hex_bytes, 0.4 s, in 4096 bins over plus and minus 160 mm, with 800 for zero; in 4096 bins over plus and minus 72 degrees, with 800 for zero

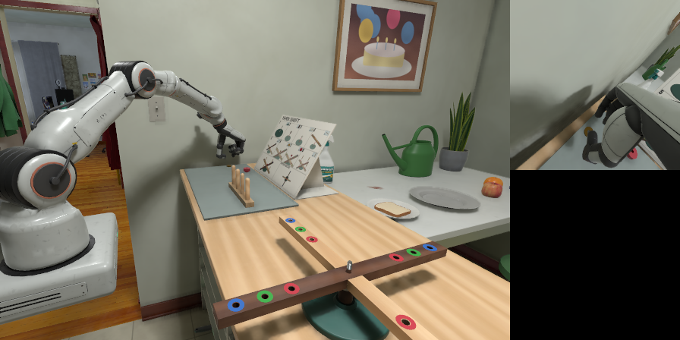R -128 318 1293, -9 99 10, 74 0 67, 20, tips 24 37 155, 24 96 157, 8 61 105, -14 57 94, -31 55 84. Base. Camera 367, 0 28 96, 100 -1 0

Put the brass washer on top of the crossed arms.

7DB7F293B800800800DAE800800800800800800800800800800800800800800800800800800
